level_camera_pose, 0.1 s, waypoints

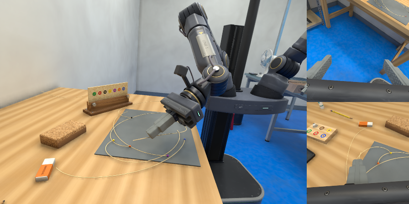R 13 205 386, -73 56 -39, -47 0 88, 0. L 650 139 628, -69 60 -39, -55 -10 83, 110. Camera 1077, 2 31 95, 100 -7 0
R503551347427556461453500588000 L663535407431560461445490583110

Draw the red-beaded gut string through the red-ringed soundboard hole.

R491550366419556485482500598000 L662535407430560461445490583110
